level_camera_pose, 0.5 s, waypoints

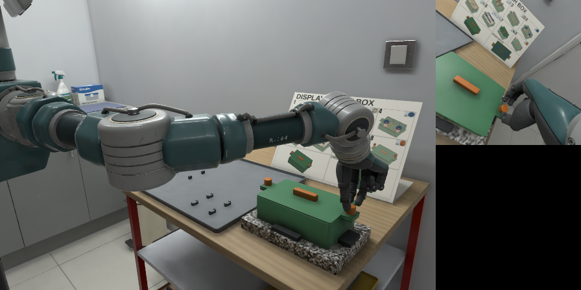R 262 310 570, 0 100 0, 72 0 69, 21, tips 15 29 124, 24 65 126, 6 65 125, -10 41 61, -22 39 55. Base. Camera 434, -1 30 95, 100 4 0
R565578392500600500572500569021t500500500i500500500m500500500r500500500l500500500 B500500500

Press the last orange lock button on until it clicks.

R565576392500600500572500569015t500505500i500494500m500495500r500499505l501500504
